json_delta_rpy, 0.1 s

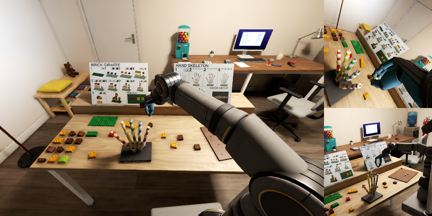R 445 176 1060, 0 11 -99, 94 35 4, 4, tips 11 30 105, 20 46 105, 5 49 106. Base. Camera 25 152 1415, 78 -6 -62, -7 -100 0

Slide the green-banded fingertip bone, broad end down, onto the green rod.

{"arm": {"position": {"x": -0.5, "y": 17.3, "z": 0.0}, "rotation": {"roll": -0.2, "pitch": 0.0, "yaw": 0.7}, "grip": 0.00}}
